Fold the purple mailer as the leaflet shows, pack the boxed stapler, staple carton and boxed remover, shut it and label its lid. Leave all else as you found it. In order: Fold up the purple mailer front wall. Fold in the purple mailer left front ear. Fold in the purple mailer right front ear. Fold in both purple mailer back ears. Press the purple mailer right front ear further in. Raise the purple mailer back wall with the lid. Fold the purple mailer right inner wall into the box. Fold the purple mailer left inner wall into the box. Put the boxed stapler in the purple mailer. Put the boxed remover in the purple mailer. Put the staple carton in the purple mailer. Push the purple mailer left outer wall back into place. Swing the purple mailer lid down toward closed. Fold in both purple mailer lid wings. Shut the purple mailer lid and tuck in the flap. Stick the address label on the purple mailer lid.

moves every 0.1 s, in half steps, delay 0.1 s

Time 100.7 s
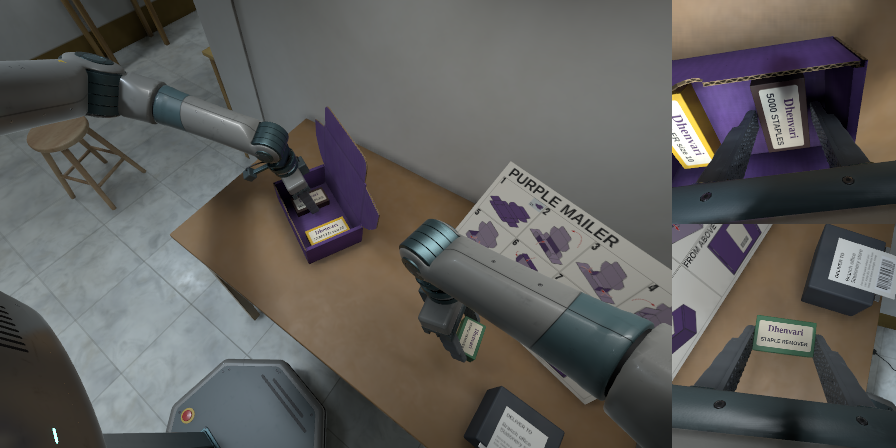C558 R561665281541588476449500414069e569563232 L479690384523597512456500590064e384593383

L495374505e486438530
L478398529
L459436556
L453498566
L458552560
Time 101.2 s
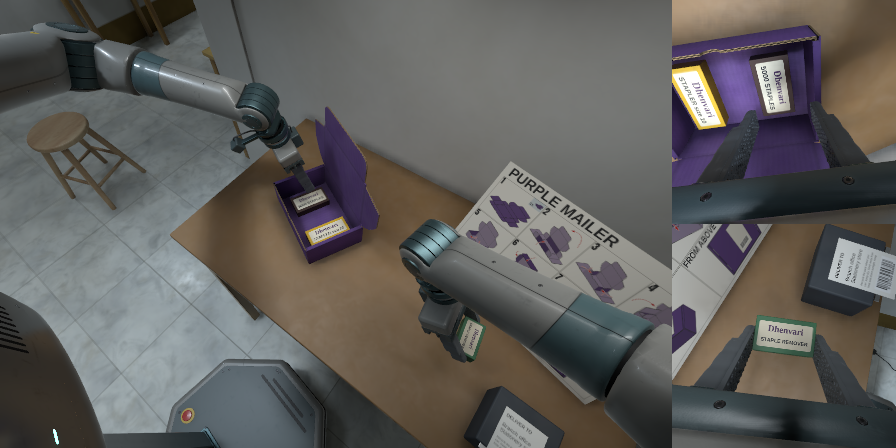C558 R561665281541588476449500414069e569563232 L475671391523597512456500590064e377583387

L471586537
L484588520
L493562504
hold
hold
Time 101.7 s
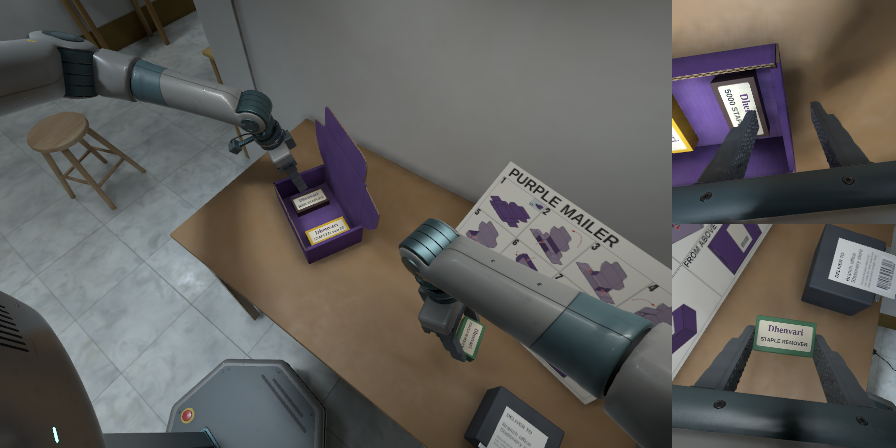C558 R561665281541588476449500414069e569563232 L471685396523597511456500590064e376588385

L500500498
hold
L500498498500500500460
L502498500500500500460
L502498500500500500460
